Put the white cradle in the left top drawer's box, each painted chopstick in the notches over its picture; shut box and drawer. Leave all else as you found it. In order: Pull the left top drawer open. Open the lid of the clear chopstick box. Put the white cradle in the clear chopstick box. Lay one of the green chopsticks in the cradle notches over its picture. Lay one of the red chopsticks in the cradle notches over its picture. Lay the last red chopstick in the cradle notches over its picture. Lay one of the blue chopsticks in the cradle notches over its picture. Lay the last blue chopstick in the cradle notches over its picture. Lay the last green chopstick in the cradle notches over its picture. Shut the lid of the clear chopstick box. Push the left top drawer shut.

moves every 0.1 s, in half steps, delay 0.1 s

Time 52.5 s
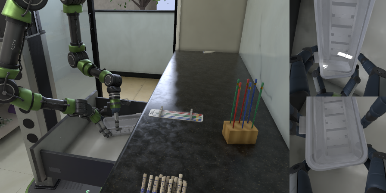C525 R446675520555583510518500402081t500453645i512552647m488550646e360584453 L458664522498599512519512403096t500558645i512446646m488445646e395593592

hold
hold
L498498501500502500500
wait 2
Rt500514499i500488500m500488500 Li500520500m500521500
Rt500500499i500500501m500500501
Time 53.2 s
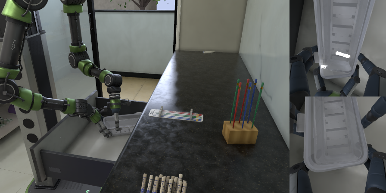C525 R446675520555583510517500402083t500451644i512552647m488550646e360584453 L459664522497599514519514403095t500558645i512446646m488445646e396593591

Rt500499500i500502500m500502500
Rt500498500i500503500m500503500 L498498501500500500500
Rt500498501i500504500m500504500
Rt500491501i500507500m500508500
Rt500484501i500514500m500515500
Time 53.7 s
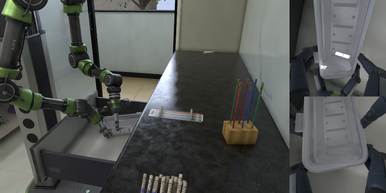C525 R446675520555583510518500402092t500446645i512557647m488554647e360584453 L458664522497599514519514403095t500558645i512446646m488445646e396593591

Rt500487500i500510500m500517499 L500500500
Ri500504500m500515499
Rm500503500
R494490499m500496500
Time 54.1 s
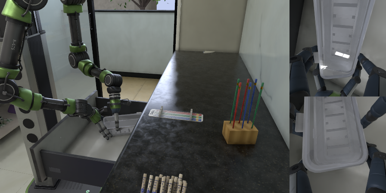C525 R446675520555583510518500402117t500434645i512566647m488571646e360584453 L458664522497599514519514403095t500558645i512446646m488445646e396593591

R483476497m500493500
R468454494500498500500m500496500
R452432493
R440414489
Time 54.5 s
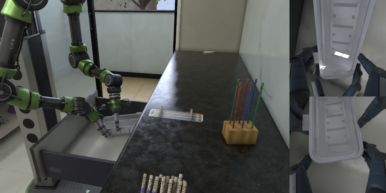C525 R442669519555583510518500402114t500434645i512565647m488565646e357581448 L459664522497599514519514403095t500558645i512447646m488445646e396593591

R433402487
R437406489
R448418491499500498500
R464444494
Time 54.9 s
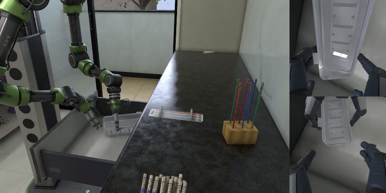C525 R432654517555583510519500402114t500434645i512565647m488565646e357573431 L458664522497599514519514403094t500557645i512447646m488446646e396593591

R479468498
hold
hold
hold
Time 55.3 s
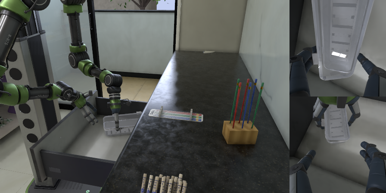C525 R430650516555583510518500402114t500434645i512565647m488565646e361571425 L459664522497599514519514403093t500557645i512448646m488446646e396593591

hold
R487482499 Lt500479501i500513501m500516501
R475464496 L498498501t500493501i500504501m500505501
R465448493 L499490498497500500500t500501500i500499500m500499500
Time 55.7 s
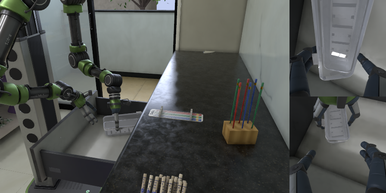C525 R428648516555583510518500402114t500434645i512565647m488565646e364570422 L458664522497599514519514403094t500558645i512447646m488445646e396593591

R465446493 L500482497492500499500t500502500i500498500m500498500
R475460496 L501474494486500498500t500503500i500498500m500497500
L501468494480500497500t500503500i500497500m500496500
L502462493479500495500t500502500i500497500
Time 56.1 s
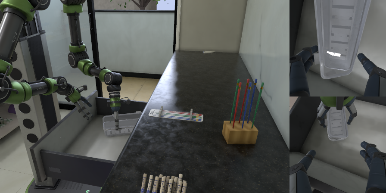C525 R424641515555583510519500402114t500434645i512565647m488565646e377566413 L459660521498600506519507402102t500562645i512444646m488441646e394593593

R498498501500500500500 L501460492482500496500t500501500
L502462486t500499500
L503464483
L503464478
